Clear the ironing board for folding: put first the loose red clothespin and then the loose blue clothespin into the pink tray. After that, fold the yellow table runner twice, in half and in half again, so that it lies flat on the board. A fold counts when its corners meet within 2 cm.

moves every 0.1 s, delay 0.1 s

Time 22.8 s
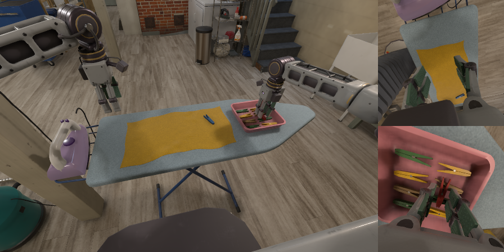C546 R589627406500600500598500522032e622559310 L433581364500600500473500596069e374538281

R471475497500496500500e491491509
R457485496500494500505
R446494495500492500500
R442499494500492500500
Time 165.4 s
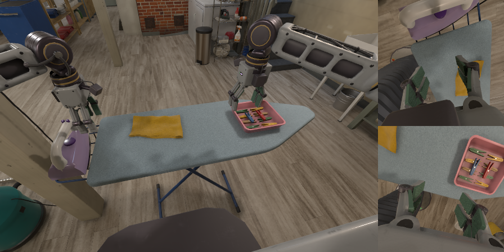C546 R549588371500600500598500522080e625549308 L415594354500600499478501597069e362543268

L516525541
L516525541501500500477
L516525542
L516525542502500501478
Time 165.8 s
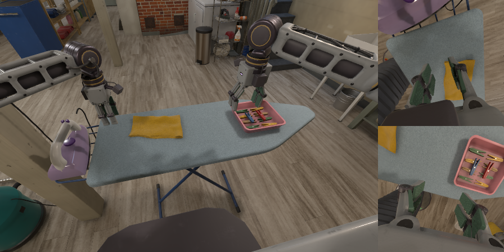C546 R549588371500600500598500522080e625549307 L423606374500600498478502597031e378548286

L515524541502500501500
L515523539501500500484
L512520533
L510518527
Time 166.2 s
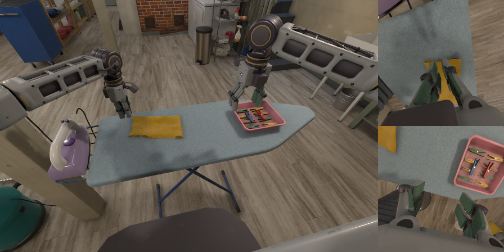C546 R549588371500600500598500522080e625549307 L430617391500600498478502597003e395554298

L508516524502500501495
L506517518
L503517510
L500519503
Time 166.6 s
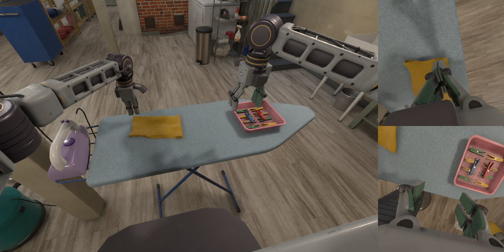C546 R549588371500600500598500522080e625548307 L433625401500600499478501597000e408558303

L499519500
L499515499
L500510498
L499505497
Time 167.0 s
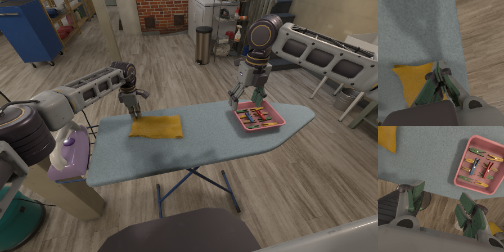C546 R549588371500600500598500522080e625548307 L433632402500600500478500597000e411561303

hold
hold
hold
L500498498
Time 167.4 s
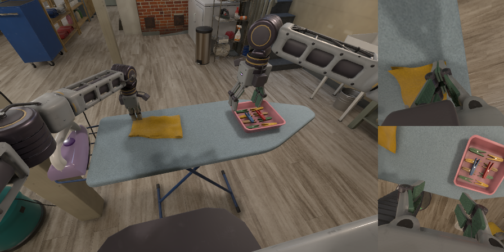C546 R549588371500600500598500522080e625549307 L433633401500600500477500597000e410562303

hold
L500492498
L499485498
L498475496
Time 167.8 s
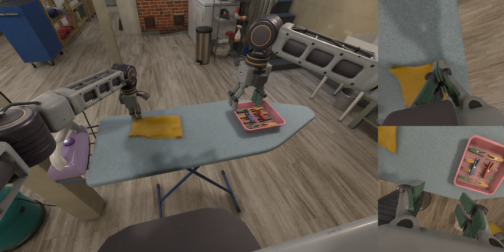C546 R549588371500600500598500522080e625549307 L433632402499600500477500597000e410561303

L498468493500500500514
L495468486
L492474477
L489479471500500499515
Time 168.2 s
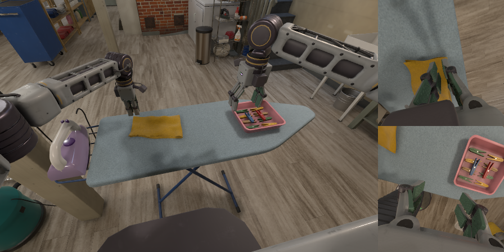C546 R549588371500600500598500522080e625549307 L432620398499600500477499597014e404556301

L488479467
L487477463
L486475459499500500514
L485474455
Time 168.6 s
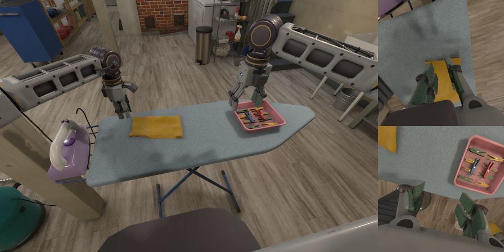C546 R549588371500600500597500522080e625549307 L427611384500600501478499597032e387551293

L483472453499500499521
L483472452e468489469
L483471452499500500521e471489468
L483471451e473490466
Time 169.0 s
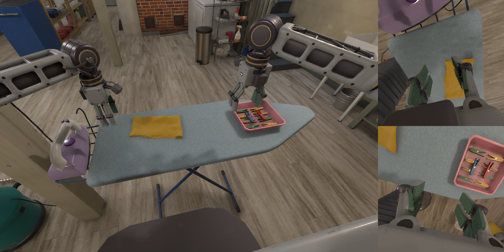C546 R549588371500600500597500522080e625549307 L420599363500600501478499598067e368545275

L484474456499500500513e478491469
L488479465e484496476
L492487477e492498487
L496493489
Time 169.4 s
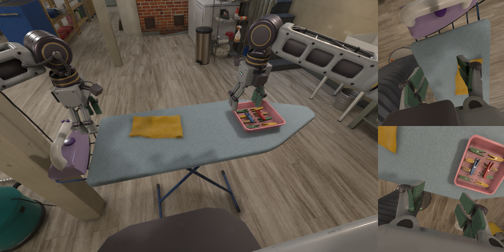C546 R549588371500600500598500522080e625549308 L415590349500600501478499598079e360543264

hold
hold
hold
hold
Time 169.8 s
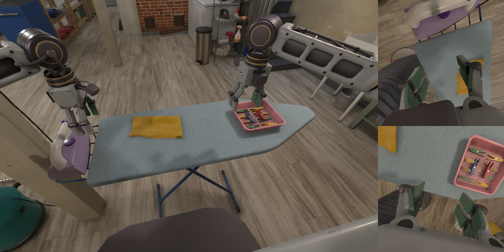C546 R549588371500600500597500522080e625549308 L415590348500600500478500598079e359542263

hold
hold
hold
hold
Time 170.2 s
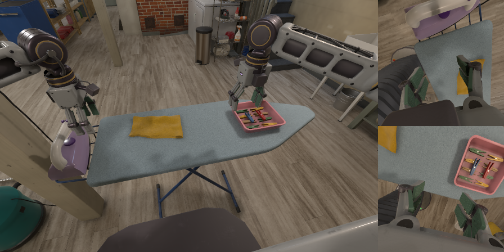C546 R549588371500600500597500522080e625549308 L415590348500600500478500598079e359542263

hold
hold
hold
hold
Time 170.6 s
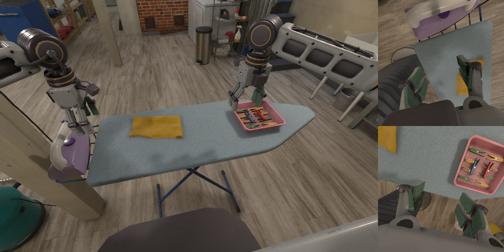C546 R549588371500600500598500522080e625549308 L415590348500600500478500598079e359542263

hold
hold
hold
hold
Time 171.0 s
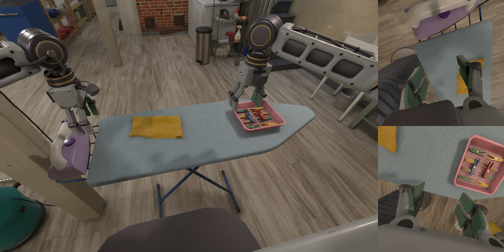C546 R549588371500600500597500522080e625549308 L415590348500600500478500598079e359542263

done
